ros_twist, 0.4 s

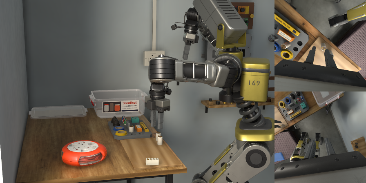R 269 -181 323, 16 5 -99, 26 -96 -1, 30. L 320 180 74, 0 0 -100, -83 55 -1, 30. Base. Camera -58 1747 594, 28 -93 -23, -96 -29 1

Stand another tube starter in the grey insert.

right_twist: {linear: {x: 0.000, y: 0.000, z: 0.000}, angular: {x: 0.00, y: 0.00, z: 0.00}}
right_gripper: {position: 0.030}
left_twist: {linear: {x: -0.022, y: 0.018, z: -0.017}, angular: {x: -0.01, y: -0.02, z: 0.11}}
left_gripper: {position: 0.030}
cmd_vel: {linear: {x: 0.000, y: 0.000}, angular: {z: 0.000}}
